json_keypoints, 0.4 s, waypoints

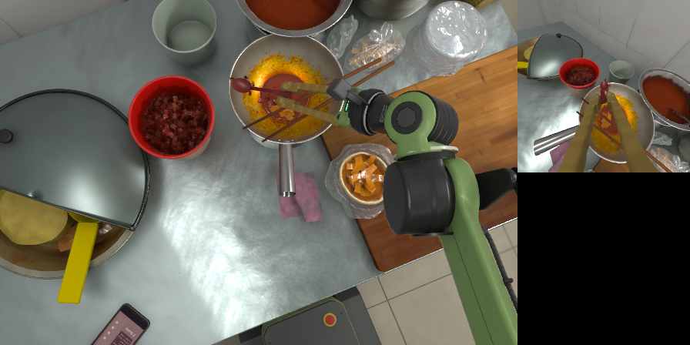R 830 -91 1118, 59 46 -66, 76 -59 27, 8. Camera 622 60 1841, 14 -7 -99, -37 -93 1
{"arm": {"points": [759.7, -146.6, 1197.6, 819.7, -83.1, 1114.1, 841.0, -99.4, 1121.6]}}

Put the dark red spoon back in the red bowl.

{"arm": {"points": [762.9, -27.6, 1176.3, 828.7, 36.8, 1098.8, 841.4, 21.3, 1099.3]}}
